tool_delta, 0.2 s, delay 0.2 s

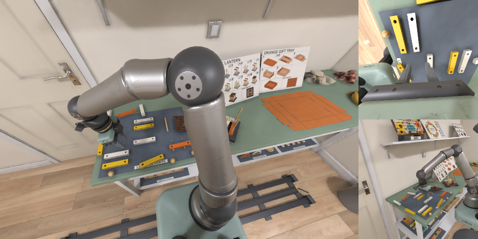R -255 476 280, 18 98 4, -19 -1 98, 37. Base. Camera 588, 0 75 66, 100 0 0

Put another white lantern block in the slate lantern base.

R539496519499500497500
